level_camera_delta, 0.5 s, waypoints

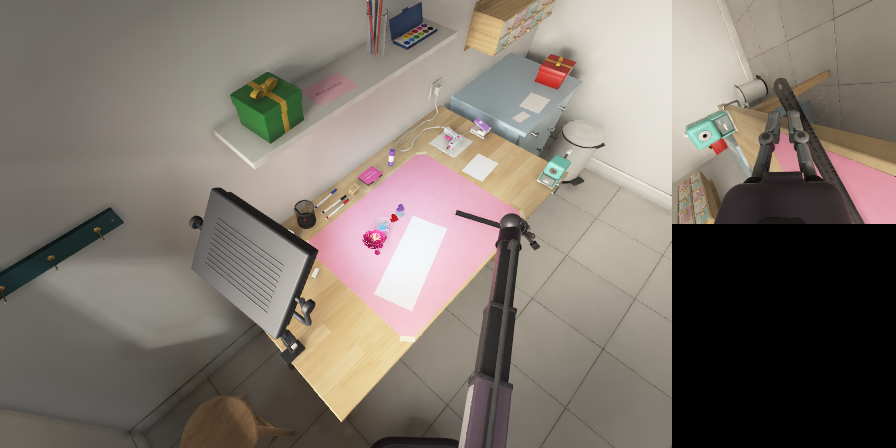R 703 1238 805, 62 72 31, -65 69 -32, 8. Camera 1255, -4 82 57, 100 5 0

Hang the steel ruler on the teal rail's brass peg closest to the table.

R500474500500500500501
